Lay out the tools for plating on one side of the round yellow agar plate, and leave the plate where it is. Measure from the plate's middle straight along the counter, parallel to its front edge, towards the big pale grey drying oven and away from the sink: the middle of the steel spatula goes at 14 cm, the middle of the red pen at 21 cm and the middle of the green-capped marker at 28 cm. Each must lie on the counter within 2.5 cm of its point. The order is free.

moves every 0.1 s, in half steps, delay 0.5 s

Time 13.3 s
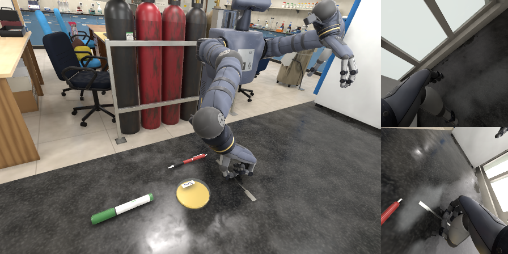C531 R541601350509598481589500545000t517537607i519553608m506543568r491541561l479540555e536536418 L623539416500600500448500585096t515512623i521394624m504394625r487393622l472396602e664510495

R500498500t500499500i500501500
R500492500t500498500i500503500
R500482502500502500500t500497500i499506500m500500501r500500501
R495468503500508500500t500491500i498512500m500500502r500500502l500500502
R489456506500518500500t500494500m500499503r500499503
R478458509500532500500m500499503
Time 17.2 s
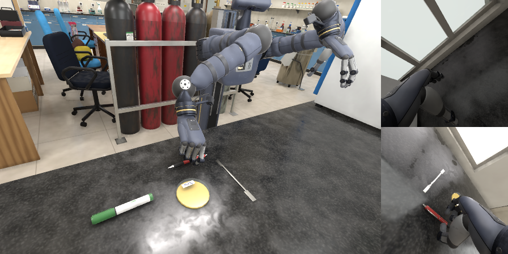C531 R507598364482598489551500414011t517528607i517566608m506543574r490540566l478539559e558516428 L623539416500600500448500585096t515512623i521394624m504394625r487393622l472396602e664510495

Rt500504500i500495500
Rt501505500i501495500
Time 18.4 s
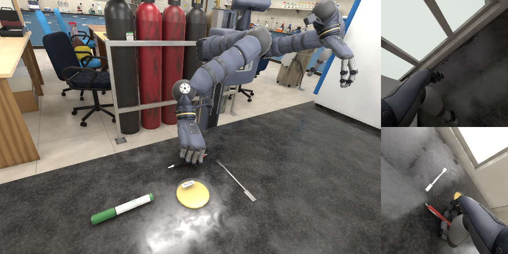C531 R508601364482598489551500414001t517534607i519556608m506543574r490540566l478539559e558517427 L623539416500600500448500585096t515512623i521394624m504394625r487393622l472396602e664510495

Rt501506497i501494497m500500497r500500497l501500497
Rt500505498i501495498m500500497r500500497l501500498
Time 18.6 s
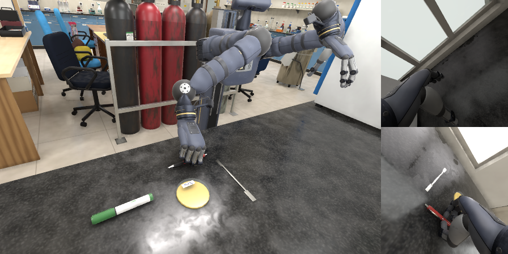C531 R508601363482598489551500414000t517535607i519555608m506543574r490540566l478539559e558517427 L623539416500600500448500585096t515512623i521394624m504394625r487393622l472396602e664510495

Rt500503499i500497499m500500497l500500498
Rt500502499m500500497r500500497l500500498
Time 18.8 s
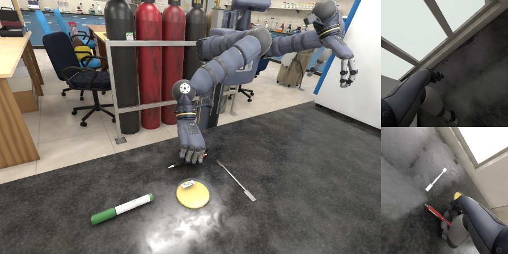C531 R507601364482598489551500414000t518534606i519555607m506543574r490540566l479539559e558517427 L623539416500600500448500585096t515512623i521394624m504394625r487393622l472396602e664510495

Rm500500497r500501498l500501499
Rm500501498l500501499
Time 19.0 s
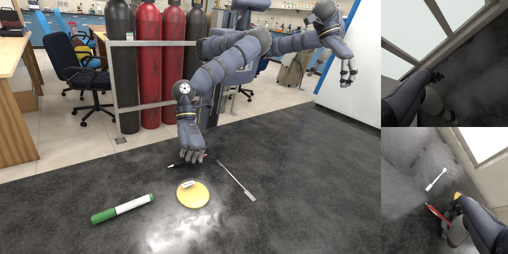C531 R507601364482598489551500414000t518535606i519555607m506543571r490540563l479539557e558517427 L623539416500600500448500585096t515512623i521394624m504394625r487393622l472396602e664510495

R500494500r500502499
R500486500
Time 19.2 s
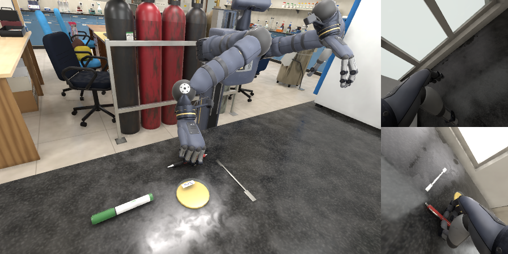C531 R507601364482598489551500414000t518535606i519555608m506544569r490540562l479539555e558517427 L623539416500600500448500585096t515512623i521394624m504394625r487393622l472396602e664510495

R500474500
R500468502
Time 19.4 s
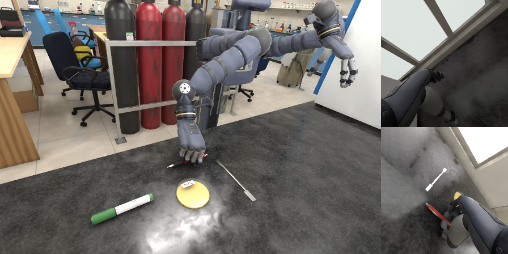C531 R507601364482598489551500414000t518535606i519555608m506544567r490540560l479540554e558517427 L623539416500600500448500585096t515512623i521394624m504394625r487393622l472396602e664510495

R500466502
R500468500
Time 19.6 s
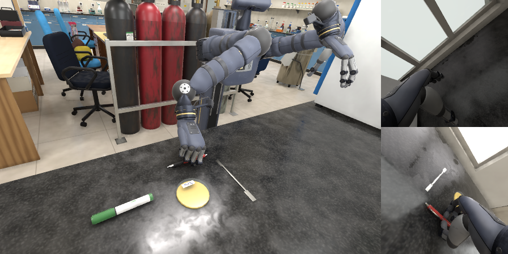C531 R507601364482598489551500414000t518535606i519555608m506544566r490541559l479540554e558517427 L623539416500600500448500585096t515512623i521394624m504394625r487393622l472396602e664510495

R500480500
R500492500
